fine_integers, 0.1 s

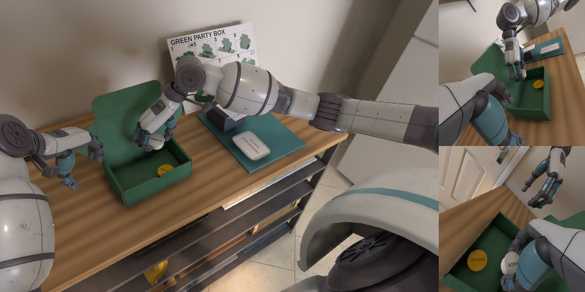R 691 156 983, 20 -4 -98, -2 100 -5, 47, tips 22 22 153, 30 88 155, 6 90 154. L 626 384 1048, 5 -8 -100, -57 81 -9, 71, tips 21 -12 153, 30 -104 154, 5 -104 154. Base. Camera 64 425 1650, 54 -46 -71, -57 -82 9
69079,15606,98336,-419,29411,-666,4650,2157,2240,15302,2975,8822,15484,559,9039,15441,62624,38380,104752,-9423,29689,-1350,7144,2129,-1214,15324,2951,-10435,15428,536,-10360,15430,0,0,0

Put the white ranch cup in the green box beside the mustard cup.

69329,15645,97536,-419,29412,-665,3136,2255,3240,15196,2942,8009,15275,584,8790,15335,62629,38394,104736,-9424,29690,-1351,7165,2128,-1190,15322,2951,-10414,15428,537,-10381,15433,-7,2,-2
